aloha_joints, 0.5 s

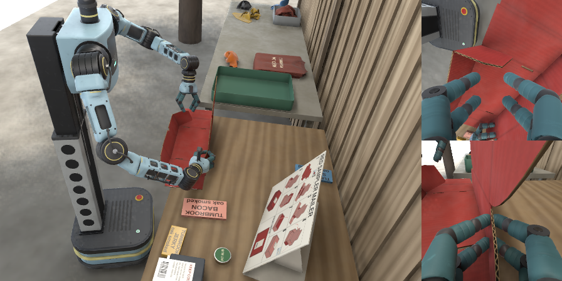R joints 6 33 -23 65 128 -54 -27, 484 -186 833, 46 85 -26, 88 -46 6, 0, tips 18 -7 127, 19 6 127, -19 5 128, -19 -8 128. L joints 47 40 -68 102 69 -78 -113, 421 97 901, -6 -26 -96, 97 20 -11, 30, tips 19 23 131, 19 -23 131, -19 -23 131, -19 23 130. Torso joints 794. Base. Camera 295 -1238 1770, 15 77 -62, 99 -14 6
[0.817, 0.702, -1.184, 1.787, 1.197, -1.367, -1.974, 0.27, 0.019, 0.023, 0.131, 0.019, -0.023, 0.131, -0.019, -0.023, 0.131, -0.019, 0.023, 0.130, 0.108, 0.574, -0.406, 1.128, 2.242, -0.948, -0.469, 0.00, 0.018, -0.007, 0.127, 0.019, 0.006, 0.127, -0.019, 0.005, 0.128, -0.019, -0.008, 0.128, 0.794, 0.000, 0.000, 0.000]

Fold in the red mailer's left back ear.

[0.725, 0.871, -1.075, 1.714, 1.222, -0.944, -2.390, 0.27, 0.019, 0.023, 0.131, 0.019, -0.023, 0.130, -0.019, -0.023, 0.131, -0.019, 0.023, 0.131, 0.106, 0.581, -0.413, 1.141, 2.228, -0.929, -0.462, 0.00, 0.018, 0.004, 0.122, 0.019, -0.021, 0.109, -0.019, -0.022, 0.107, -0.019, 0.025, 0.100, 0.794, 0.000, 0.000, -0.001]
